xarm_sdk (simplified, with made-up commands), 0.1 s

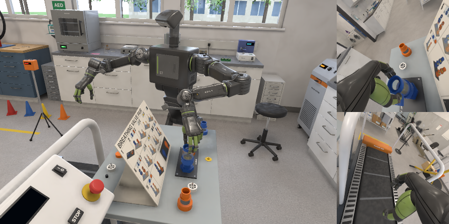R 456 -364 180, 1 3 -100, 99 -15 1, 64, tips 15 7 124, 24 86 126, 6 86 125, -10 41 66, -22 39 59. L 520 358 134, 0 1 -100, -67 -75 0, 48, tips 15 -16 124, 23 -79 125, 7 -79 125, -10 -41 65, -21 -39 59. Base. Camera 1289 674 692, -79 -44 -43, -50 87 3
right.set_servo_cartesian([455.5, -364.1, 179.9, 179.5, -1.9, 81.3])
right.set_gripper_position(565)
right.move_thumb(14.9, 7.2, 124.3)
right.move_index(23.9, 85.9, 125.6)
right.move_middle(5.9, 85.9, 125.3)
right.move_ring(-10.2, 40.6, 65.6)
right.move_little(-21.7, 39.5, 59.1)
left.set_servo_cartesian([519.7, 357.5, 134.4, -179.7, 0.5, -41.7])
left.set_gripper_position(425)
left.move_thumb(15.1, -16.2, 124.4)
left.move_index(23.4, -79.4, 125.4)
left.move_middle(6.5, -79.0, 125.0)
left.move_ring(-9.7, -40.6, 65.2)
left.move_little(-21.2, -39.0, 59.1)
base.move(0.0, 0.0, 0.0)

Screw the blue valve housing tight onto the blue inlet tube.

right.set_servo_cartesian([454.3, -363.4, 180.8, 179.5, -1.9, 81.3])
right.set_gripper_position(564)
right.move_thumb(15.0, 7.2, 124.3)
right.move_index(23.9, 86.1, 125.6)
right.move_middle(5.9, 86.1, 125.3)
right.move_ring(-10.3, 40.6, 65.2)
right.move_little(-21.5, 39.5, 59.1)
left.set_servo_cartesian([518.7, 358.7, 134.6, -179.8, 0.8, -41.5])
left.set_gripper_position(440)
left.move_thumb(15.3, -14.7, 124.6)
left.move_index(23.4, -78.8, 125.4)
left.move_middle(6.6, -80.0, 125.0)
left.move_ring(-9.7, -40.6, 66.2)
left.move_little(-21.4, -39.0, 60.2)
base.move(0.1, -0.2, 0.0)
